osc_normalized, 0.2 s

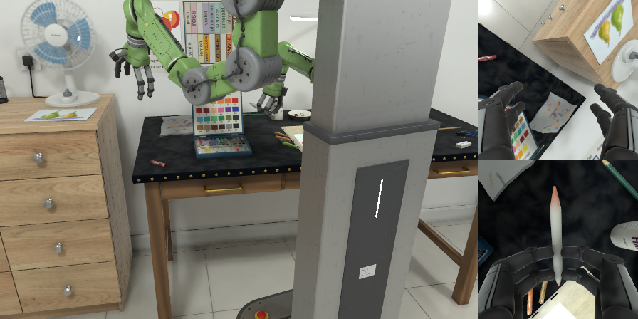R 614 -91 64, 19 17 -97, 55 -83 -3, 7, tips 18 -12 129, 18 11 129, -18 11 130, -18 -12 129. L 543 431 242, 43 11 -90, 79 43 43, 112, tips 18 64 147, 18 -64 147, -18 -64 147, -18 64 147. Base. Camera -761 555 506, 86 -33 -39, -36 -93 0

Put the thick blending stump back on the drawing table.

[0.000, 0.000, 0.000, 0.000, 0.000, 0.000, 1.00, 0.000, 0.000, 0.000, 0.000, 0.000, 0.000, 0.000, 0.000, 0.000, 0.000, 0.000, 0.000, 0.000, 0.000, 0.000, 0.000, 0.000, 0.000, -0.78, 0.000, 0.000, 0.000, 0.000, 0.000, 0.000, 0.000, 0.000, 0.000, 0.000, 0.000, 0.000, 0.201, 0.174, 0.003]
